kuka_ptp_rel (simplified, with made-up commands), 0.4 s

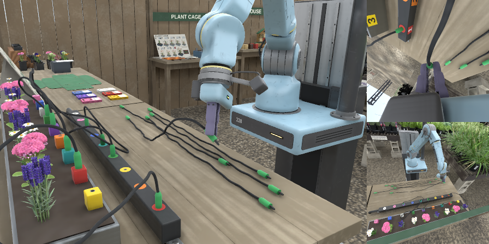R joints -36 34 -9 105 29 24 44, 548 307 148, 28 30 -91, -72 -56 -41, 10. Torso joints 516. Base. Camera 886 799 352, -47 -83 -30, -87 49 0

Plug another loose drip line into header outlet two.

PTP_REL {A1 -16.18, A2 5.13, A3 -20.62, A4 -4.97, A5 -17.27, A6 -1.53, A7 5.02}
GRIP(0.0)
